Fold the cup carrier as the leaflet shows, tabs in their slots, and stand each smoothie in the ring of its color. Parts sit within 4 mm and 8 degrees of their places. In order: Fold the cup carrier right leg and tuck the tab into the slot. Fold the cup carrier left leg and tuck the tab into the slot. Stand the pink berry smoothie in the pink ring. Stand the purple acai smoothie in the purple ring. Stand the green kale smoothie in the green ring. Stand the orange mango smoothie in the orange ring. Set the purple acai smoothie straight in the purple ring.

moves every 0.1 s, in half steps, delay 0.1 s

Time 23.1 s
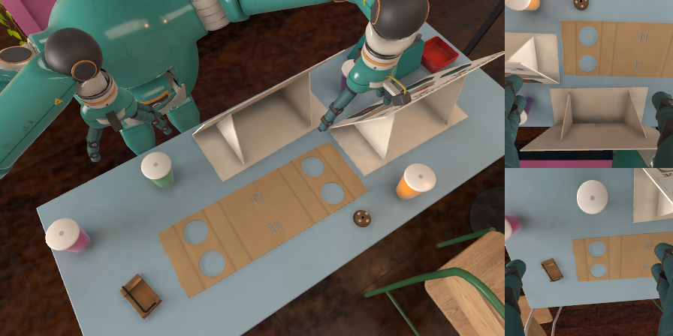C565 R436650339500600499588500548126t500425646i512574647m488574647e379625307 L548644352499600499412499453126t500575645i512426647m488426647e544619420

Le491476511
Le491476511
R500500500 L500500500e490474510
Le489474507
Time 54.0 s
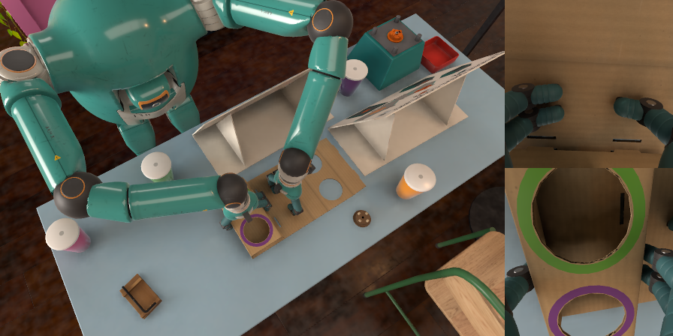C565 R492727324511599507585487551096t500444646i512556647m488556647e412660314 L519736339496600497553500415045t500532630i512469630m488469631e538630397

R503506500495500506500
R503508500498500503500 Lm500500499
hold
hold
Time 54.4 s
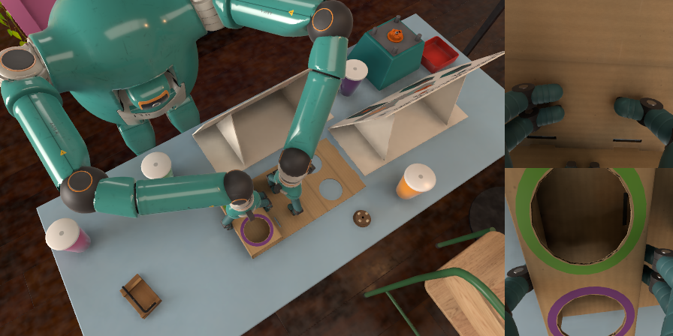C565 R492728324507600504585492551095t500444645i512555647m488556646e415658317 L519736340496600497553500415045t500532630i512469630m488470630e538630397

hold
R504506501t500514501i500490501m500490501
Rt500525500i500482501m500482501
R504504501t500532498i500477500m500477500
hold
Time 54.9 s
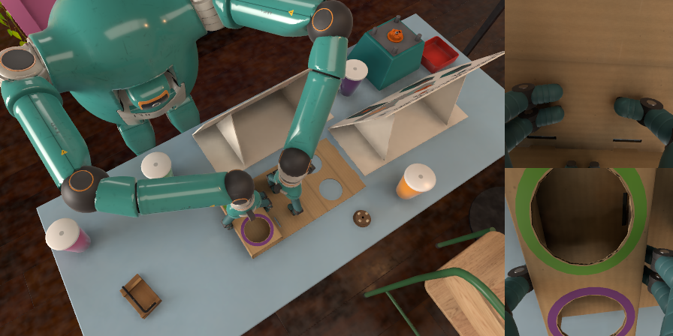C565 R492728324507600504585492551090t500445646i512552647m488552647e416658317 L519736340496600497553500415045t500532630i512469630m488470630e538630397

Rt500534496i500478499m500478499 Lm500500501
hold
R504502501 Lt500501502
Rt500533497
hold
R506504502
hold
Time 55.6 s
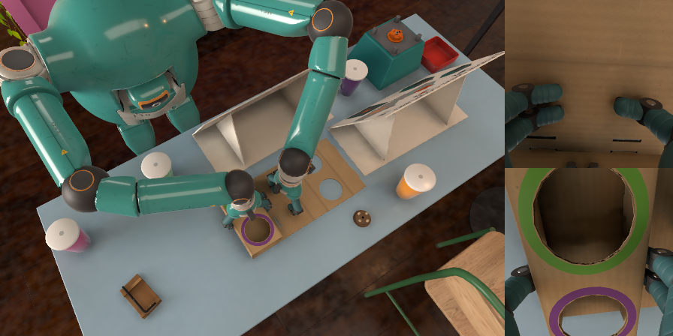C565 R493728324506600504585493551089t500446646i512551647m488552647e416658317 L519736339496600497553500415045t500531630i512469630m488469631e538630397

hold
R504508501499500502500t500530497i500481499m500481499
R506510502498500503500t500526499i500484500m500484500 Lt500502501
R506512502498500506500t500523499i500486500m500486500
R506514502497500508500t500520500i500488500m500488500
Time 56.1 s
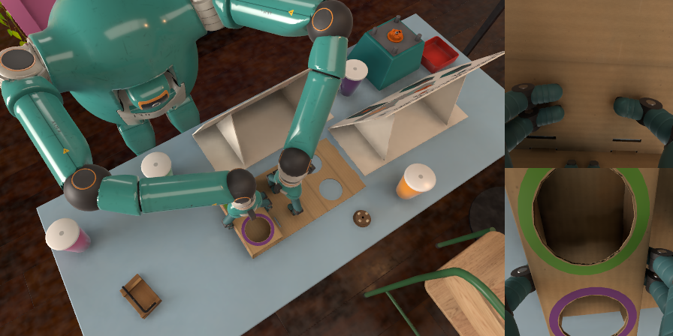C565 R493728324504600502586495551089t500446646i512551647m488552647e418658318 L519736339496600497553500415045t500532630i512469630m488470631e538630397

Rt500519500i500490500m500490500
Rt500518500 Li500495506
Rt500517500i500492500m500492500
hold
Rt500516500 Lt500505504i500489509m500495504
Rm500492501 L500512503t500510513i500477519m500486515
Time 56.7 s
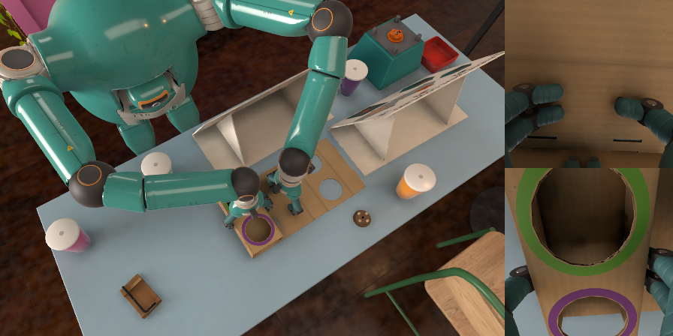C565 R493728324502600501586498551090t500445645i512552646m488552646e419658319 L519736340496600498553500415045t500532630i512469630m488470631e538630397

L500504503t500530517i500469518m500477516
R504506501 L499498504t500529514i500471515m500478513
R501502498 L497496508t500522506i500471507m500482506
R487500490 L498494509499500504500t500514500i500477501m500496501
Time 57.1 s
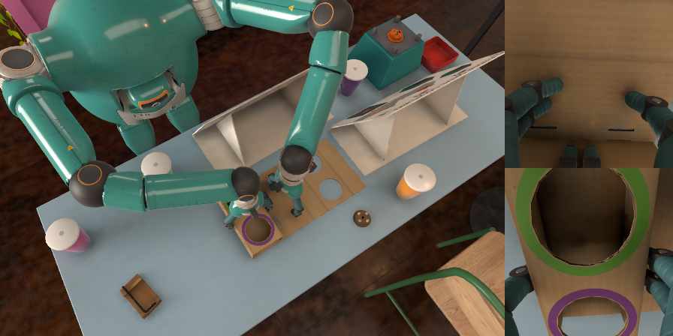C565 R493729324501600501586498551090t500445645i512551646m488552646e419658319 L519731339496600497552499415078t500553647i512465647m488450647e538628398

R470502477 L499486507496502505500t500499498i500489498m500501499
R451502465 L503472502491502508500t500490498i500501497m500500499
R438502459 L508468503489504511500t500490498i500504498m500501499
R432502454e435490462 L510474503488506516500t500493499i500501499m500502500
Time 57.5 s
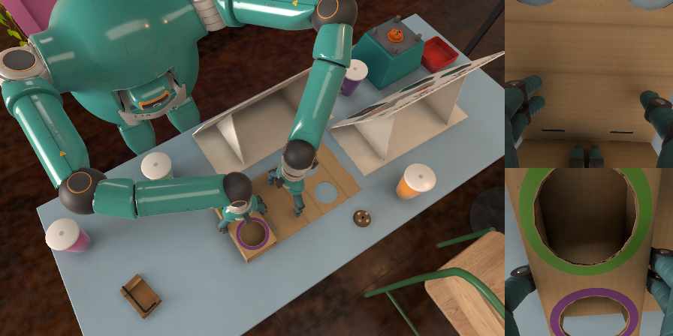C565 R487728320502600501586498552090t500447645i512553646m488553646e413658315 L519728340492600495551500414098t500560647i512445648m488446647e540627403

R428502452 L511478506487506520500t500500499i500499500m500501500
R425502449 L512480507486506522500t500495500i500503500m500505500
R424502451 L512484507486506522500t500502500i500500499m500499500
R425500449 L514486505484506521500t500496501i500505500m500504500
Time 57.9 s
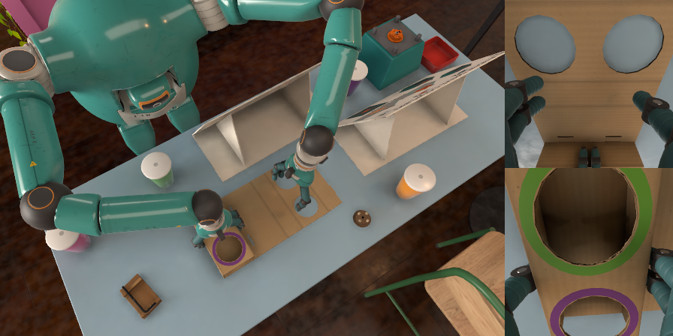C565 R471728310502600501586498552090t500447645i512553646m488554646e397656307 L521722341478597486548498412090t500554645i512447647m488447647e546629413

R425500449e431490482 L515490507485506519500t500502500i500499500m500499500
R430500453e435488485 L517500508489506517500t500495500i500503500m500504500
R438502459e442492490 L517510508492504514500t500501500i500499500m500499500
R449504465 L515518509494502508500
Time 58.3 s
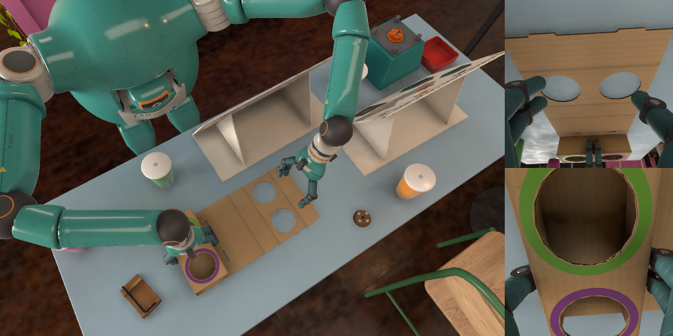C565 R453728299502600501586498552090t500447645i512553646m488554646e378654303 L525720342463590478544496410085t500552646i512449647m488449647e550634423

R459500471 L514518508496502505500t500502500
R478502486 L508516506
R494500495 L503506502
R500500500
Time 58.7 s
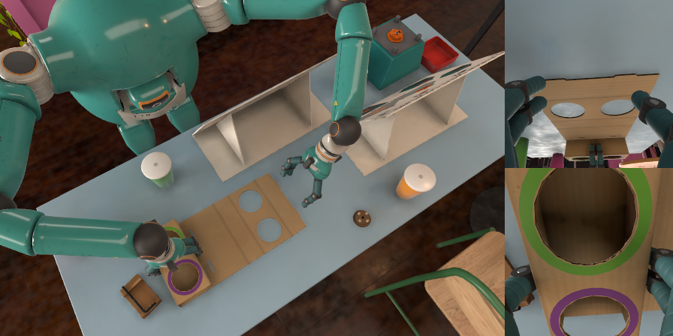C565 R446728294502600501586498552090t500447645i512553646m488554646e373654302 L527723343460588476543495410087t500553646i512449647m488448647e550636424

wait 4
R499500502 L498500499
hold
hold
R500500500
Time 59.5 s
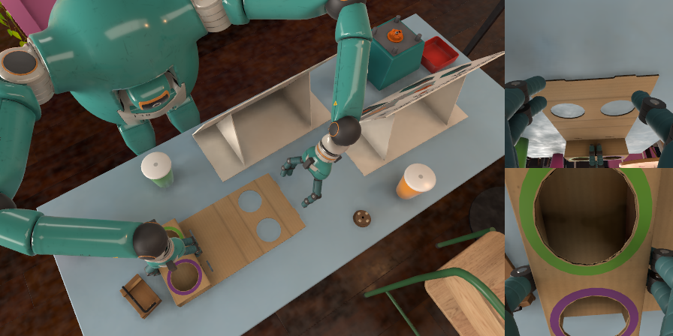C565 R446728294501600501586498552091t500446645i512554646m488554646e373654302 L527723343460588476543495410087t500553646i512449647m488448647e550636424

hold
Rt500508500i500495500m500495500
Rt500501500i500500501m500500501
Rt500498500i500502500m500502500
Rt500497500i500503500m500503500
Rt500496500i500503500m500503500
Rt500494500i500505500m500505500
Rm500503500
Rt500497500i500502500
hold
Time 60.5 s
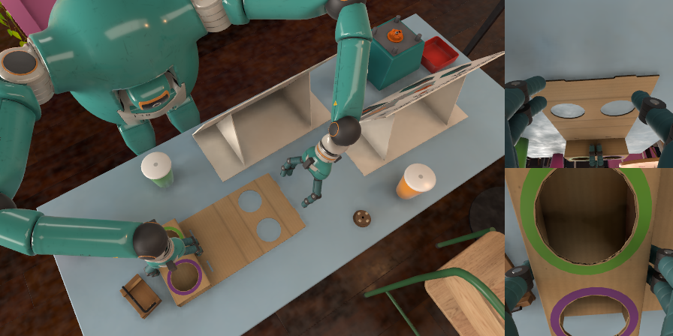C565 R446728294501600501586498552102t500440645i512559647m488559647e373654302 L527723343460588476543495410087t500553646i512449647m488448647e550636424

hold
R500492500
R500480500
R500462500
R500442500
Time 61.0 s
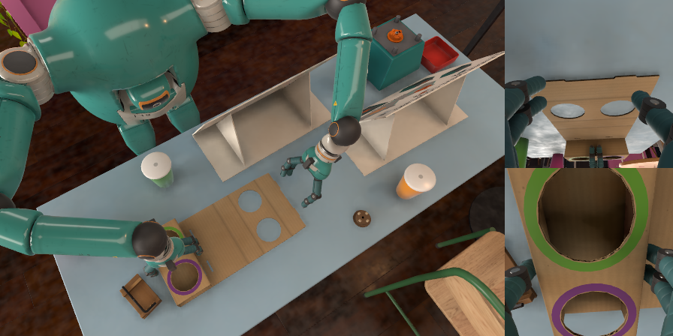C565 R446725294501600501586499552103t500439645i512560646m488560647e373652302 L527723343460588476543495410087t500553646i512449647m488448647e550636424

R500446500
R500472500
hold
hold
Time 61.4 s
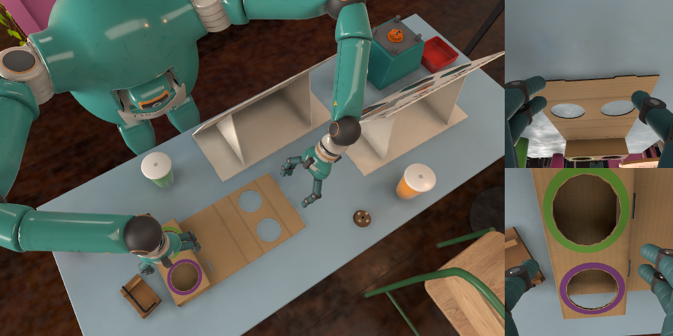C565 R446717294501600501586499552103t500439645i512560646m488560647e372648302 L527723343460588476543495410087t500553646i512449647m488448647e550636424

hold
R511496509500490500500t500510500i500491500m500492500
R525490517500480500500t500514500i500488500m500488500
R536484523500470500500i500488500m500488500e533490503
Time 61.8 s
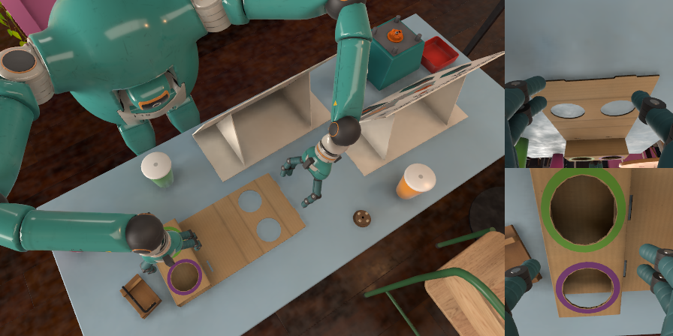C565 R449715296501600501582498558090t500446646i512553647m488554647e375648302 L527723343460588476543495410087t500553646i512449647m488448647e550636424

R540480526499466502500i500488496m500488497e539486505
R543480529497464500500i500488491m500488492e541490506
R545482527500464500500t500503500i500487486m500487487e539494508
R543494526500464500500t500505496i500489488m500488487e544500509
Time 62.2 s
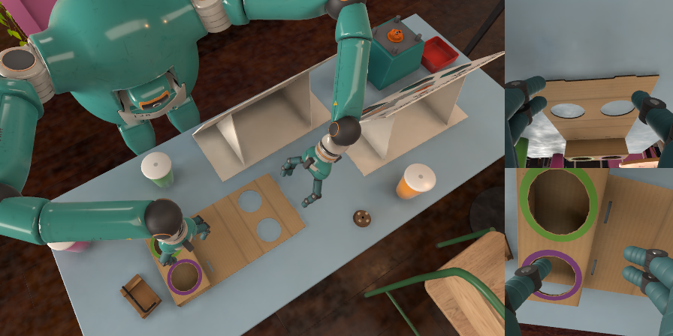C565 R457712301501600500566499575070t500453646i512539641m488540642e381646303 L527723343460588476543495410087t500553646i512449647m488448647e550636424

R542502528500462500500t500508491i500496493m500496493
R543510529500462500500t500509488i500497496m500497495
R545514527500464500500t500511489i500501500m500501500
R545518527498464499500t500510498i500496498m500496498
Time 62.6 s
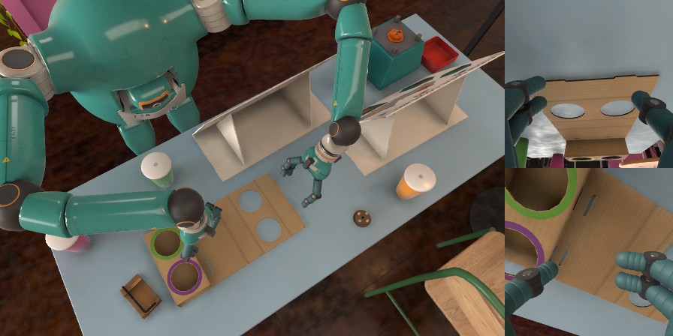C565 R466713307500600501542499591052t500463636i512532631m488532631e391647305 L527723343460588476543495410087t500553646i512449647m488448647e550636424

R542518528498464499500t500497503i500499499m500499499
R542516528500464500500t500498499i500499499m500499499
R542516528500464500500t500500495
R545516527498464499500t500505496i500497499m500497499e544506522
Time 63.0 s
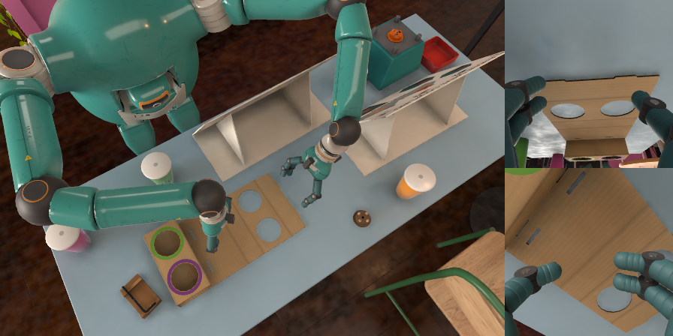C565 R476716313499600501516499599048t500465634i512530630m488530630e401650309 L527723343460589476543495410087t500553646i512449647m488448647e550636424

R545516527498464499500t500511497i500492498m500492498e544506524
R543516529500464500500t500499500i500500501m500499500e543508526
R543518529500462500500t500498498i500503501m500503501
R542516528498462499500t500496499
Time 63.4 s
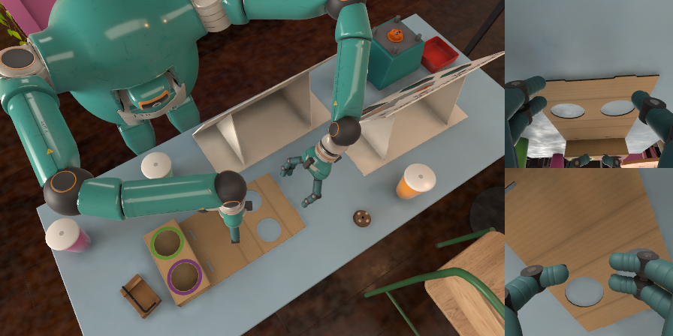C565 R486720319499600501489499599038t500471631i512527630m488526630e411652314 L527723343460588476543495410087t500553646i512449647m488448647e550636424

R542516528498464499500
R545524527500464500500
R543532526500464500500
R537534524500470497500
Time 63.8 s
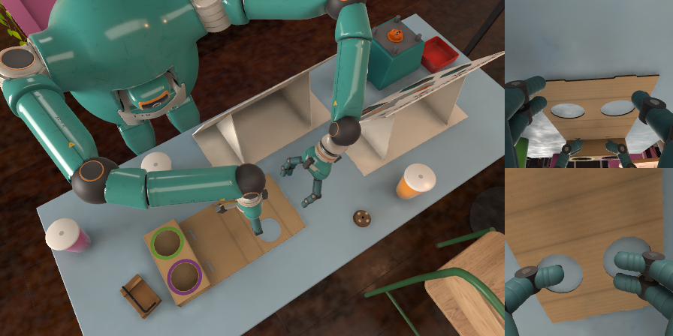C565 R495724324499600500461499592045t500469630i512530630m488530631e421656321 L527723343460588476543495410087t500553646i512449647m488448647e550636424

R528530519500476497500
R515518509500486500500
R505506504
hold
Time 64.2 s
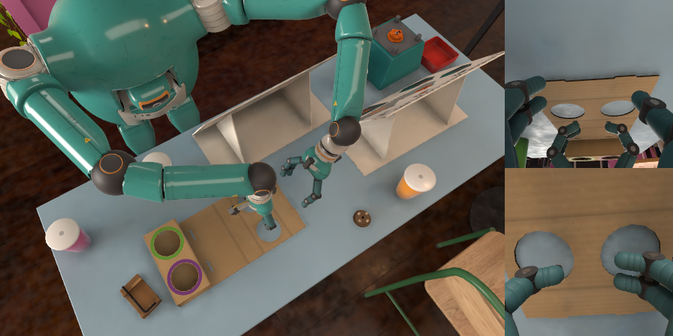C565 R500730328499600500448499585045t500468630i512530630m488530631e427660327 L527723343460588476543495410087t500553646i512449647m488448647e550636424

hold
hold
hold
R499518494 L501516498
R500532490498498499500 L501532498497498500500
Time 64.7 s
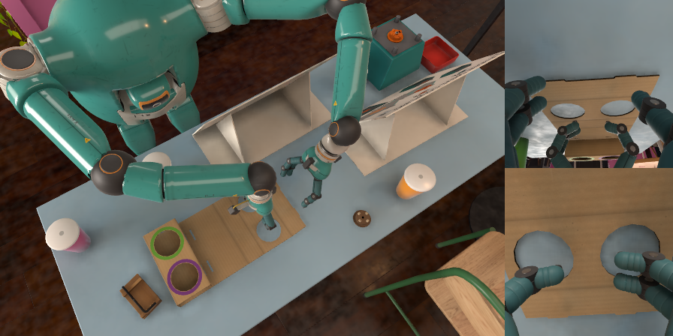C565 R500730328499600500448500586045t500468630i512530630m488530631e427660327 L527723343460588476543495410087t500553646i512449647m488448647e550636424

R501534493 L500536497
R501526498 L497528498
R499520502 L497520498
R499516502 L498518499
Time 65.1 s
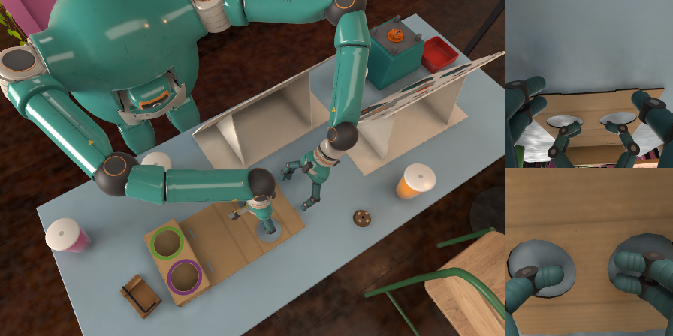C565 R500736326500600499447500585045t500468630i512530630m488530631e427664328 L527730343460588475544494410088t500553646i512449647m488448647e551640422

R500516500 L498518499
R501520498 L499522502
L499522502
Ri500500502
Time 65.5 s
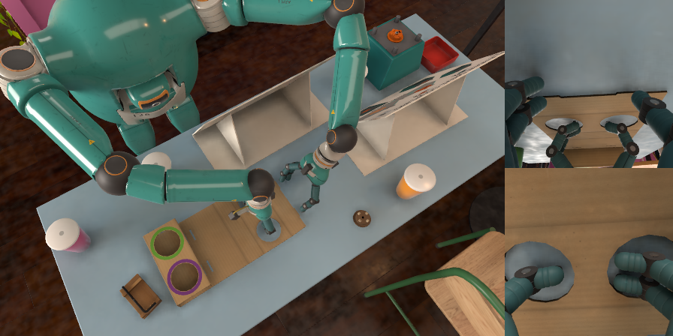C565 R500737326500600499447501585045t500469629i512530629m488530629e427664328 L527731343460588475544495410088t500553646i512448645m488448647e551641421

Rm500500502 Li500500502
Ri500500503
Rt500505501i500497502m500497502
Rt500506501i500496502m500496502 L500520500496500499500i500500503
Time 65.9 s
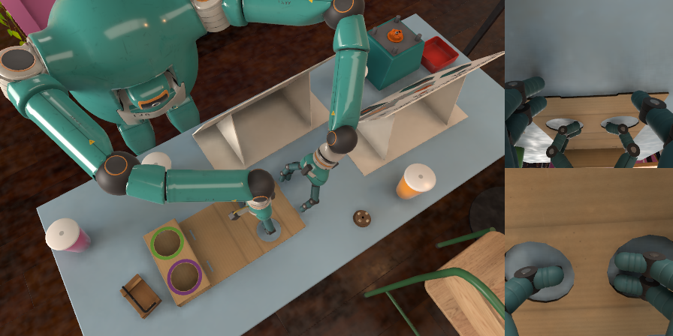C565 R500737326500600500447500585044t500469629i512530629m488530629e428665328 L526731343459588476544496410088t500553646i512448645m488448647e550641421

Li500499503
Ri500496501m500496501
Ri500496501m500496501 L499520502
Rt500502501m500496501
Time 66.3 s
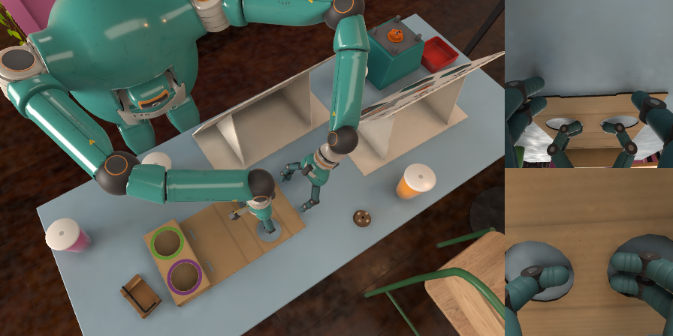C565 R500737326500600500447501585036t500474629i512527629m488526629e428665328 L527731342459588477543497410088t500553646i512448646m488448647e550641420

Rt500497501i500496501m500496501
Rm500496501 Li500500502
Ri500496501
Ri500497502m500497502
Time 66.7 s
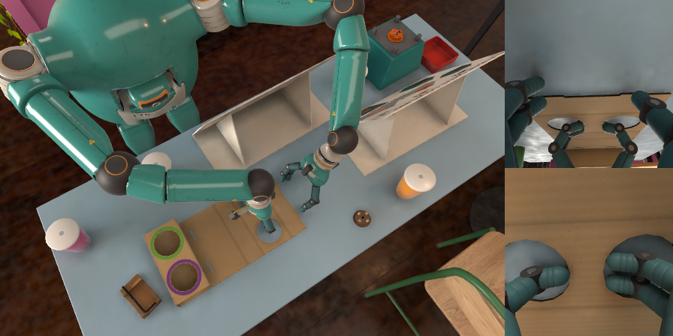C565 R500737327500600499447501585033t500473628i512523629m488522629e428665328 L527731342459588477543496410088t500553646i512448647m488448647e550641420

Ri500497502m500497502
Ri500497502m500497502
Ri500497502m500497502
Ri500501502m500497502
Rm500496501
Rt500504501i500499501m500499501
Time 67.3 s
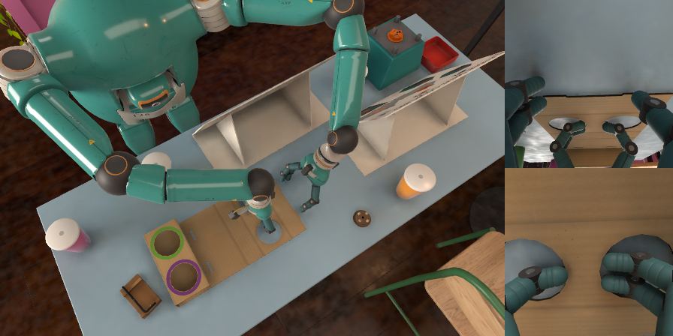C565 R500737327500600500447500585030t500472628i512520629m488518629e428665328 L527731342459588477543496410088t500553646i512448647m488448647e550641420

Rt500510498i500495499m500495499
Rt500516494i500490496m500491496
R500516497t500517493i500487495m500488495 L499520502
R500504497t500517493 L497508500
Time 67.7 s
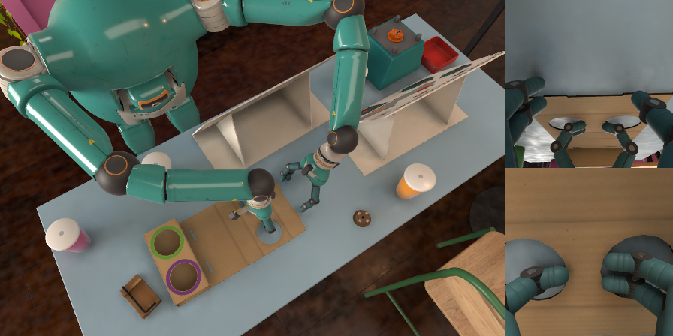C565 R500737327500600499447501585030t500474628i512521629m488519630e428665328 L527731342459588477543496410088t500553646i512448647m488448647e550641420

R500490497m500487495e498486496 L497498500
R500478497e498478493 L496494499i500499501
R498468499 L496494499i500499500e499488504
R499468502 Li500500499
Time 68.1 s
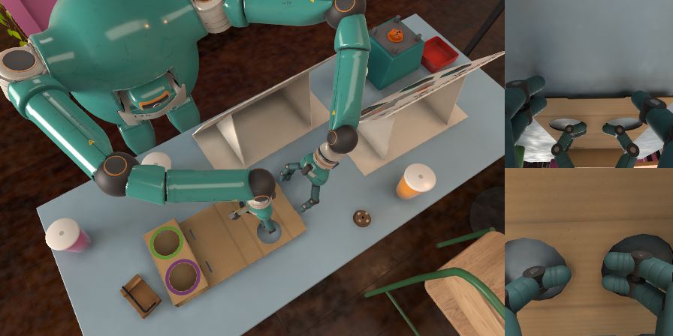C565 R500735326500600499447500585028t500475629i512522631m488519631e427662327 L526730342459588476543495410088t500553646i512448648m488448647e551640421

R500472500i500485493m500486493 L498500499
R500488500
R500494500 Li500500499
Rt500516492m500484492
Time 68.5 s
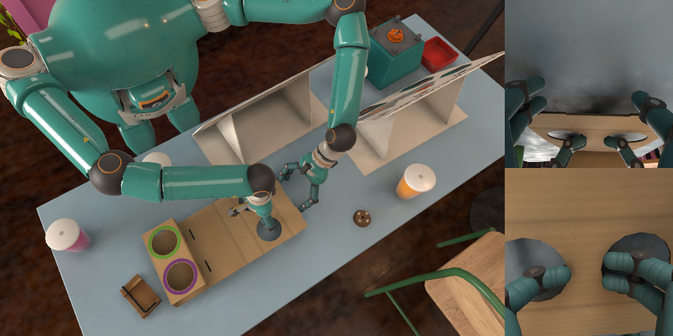C565 R500729326500600499447500585022t500478628i512514627m488520631e427659326 L526730342460588475544494410088t500553646i512448647m488448647e550639421

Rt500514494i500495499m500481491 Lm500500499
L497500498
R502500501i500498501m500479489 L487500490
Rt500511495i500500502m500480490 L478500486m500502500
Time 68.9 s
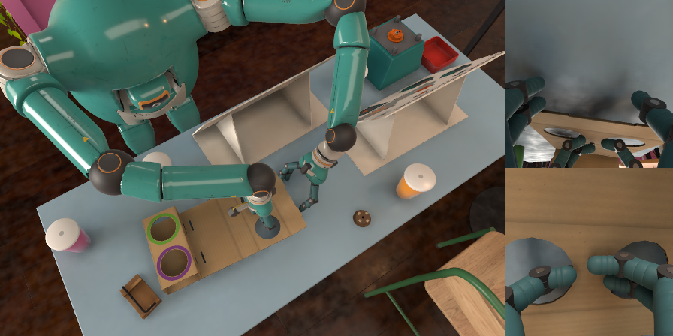C565 R500729326500600500447500585016t500480629i512506625m488521632e427659326 L526729342460588475544494410088t500553646i512448647m488447646e550639421

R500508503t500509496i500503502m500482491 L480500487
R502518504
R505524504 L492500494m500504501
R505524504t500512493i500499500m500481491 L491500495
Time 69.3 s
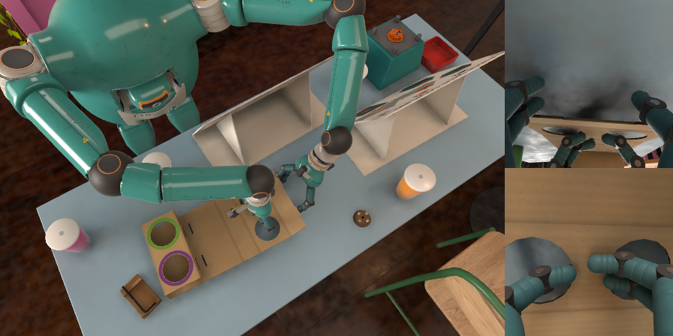C565 R500730326500600500447500585018t500480631i512508627m488520632e426659326 L523729340460588475543494410089t500553646i512448647m488446646e550639419

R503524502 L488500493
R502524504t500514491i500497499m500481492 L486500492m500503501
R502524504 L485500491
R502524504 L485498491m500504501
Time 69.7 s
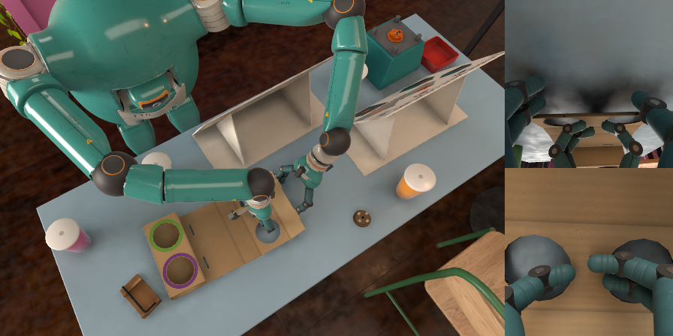C565 R500735326500600499446501584017t500479631i512506626m488520632e427662327 L522730340460588475543494410088t500553646i512448647m488447646e550639418

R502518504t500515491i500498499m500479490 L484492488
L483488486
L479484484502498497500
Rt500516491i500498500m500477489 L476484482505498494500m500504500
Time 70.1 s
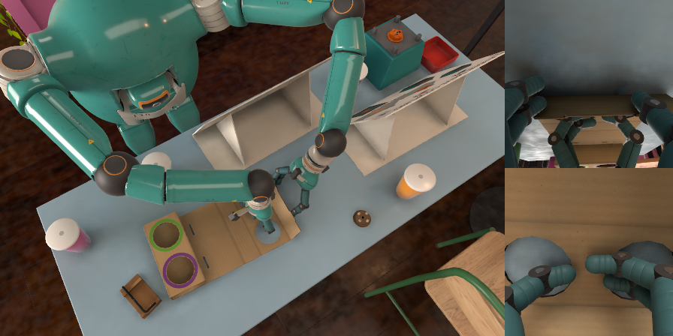C565 R500736326500600499447501585016t500479630i512505626m488521632e427663328 L518728338460588475543494410088t500553646i512448647m488447647e549637416

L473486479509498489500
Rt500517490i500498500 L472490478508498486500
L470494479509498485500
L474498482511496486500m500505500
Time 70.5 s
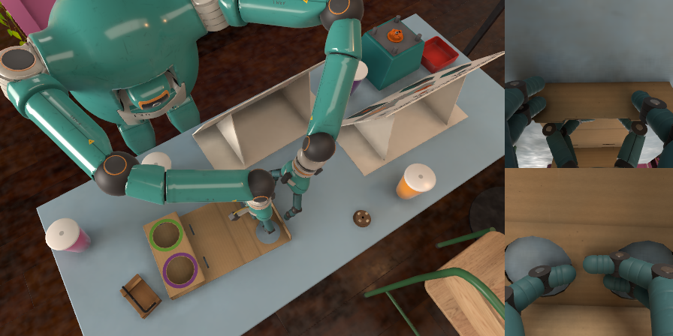C565 R500736326500600499447501585016t500479631i512503626m488521632e427663328 L514726335467592479542495409088t500553646i512448647m488447647e546634410

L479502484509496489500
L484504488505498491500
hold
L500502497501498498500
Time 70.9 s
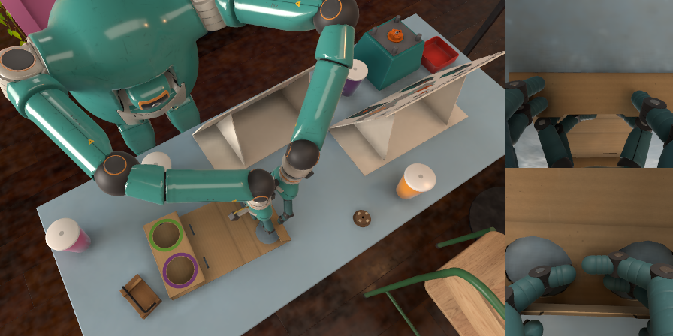C565 R500736326500600499447501585015t500479631i512502625m488521632e427663328 L510726333476596485542496409087t500553646i512448647m488449646e541630403

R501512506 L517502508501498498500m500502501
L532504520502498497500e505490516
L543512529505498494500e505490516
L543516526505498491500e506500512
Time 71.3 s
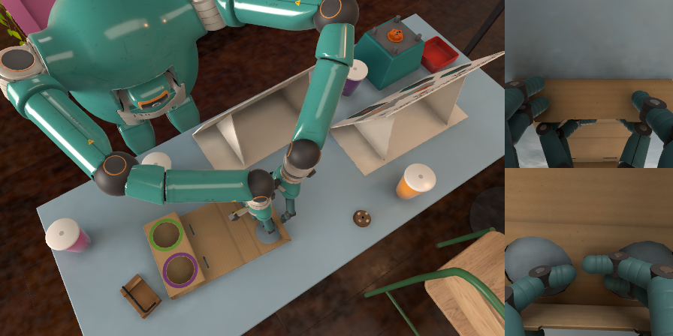C565 R500736326500600499447501585015t500479631i512502625m488521632e427663328 L513726335477596486542497409087t500553646i512448647m488451647e542629404

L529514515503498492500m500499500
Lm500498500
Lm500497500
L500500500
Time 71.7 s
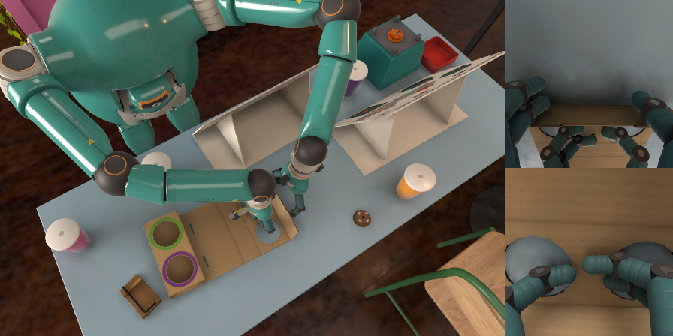C565 R500736326500600499447501585015t500480631i512502625m488521632e427663328 L519729338482598488543497410087t500553646i512448647m488450647e543629406

Rt500513493m500482492
Rt500505498m500493498 Lm500499499
Rt500499500i500501500m500501500
Rt500498500i500502500m500502500
Rt500496500i500504501m500504501
Rt500495500i500505500m500506501
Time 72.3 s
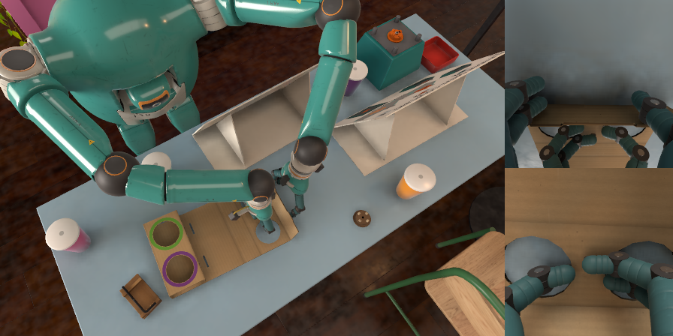C565 R500737326500600499447501585016t500479630i512503625m488521631e427663328 L519729338482598488543497410088t500553646i512448647m488448646e543629406

Rt500488500i500518503m500514500
Rt500484501i500519504m500518503
Rt500485501i500519504m500518503
Rt500489500i500519503m500514503
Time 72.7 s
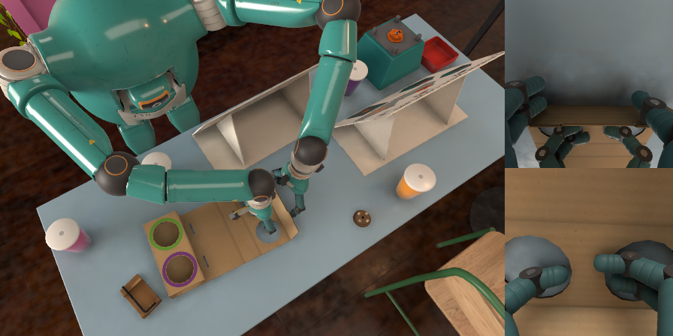C565 R501737326500600499447501585035t500470629i512516628m488529630e427664328 L519729338482598488543497410088t500553646i512448647m488448646e543629406

R497508500502502501500i500517502m500511503
R498500499500506500500t500502500i500511502m500501501
R498492499500512500500t500506503i500502502m500496500
R495486494502518497500t500510501i500493499m500491498
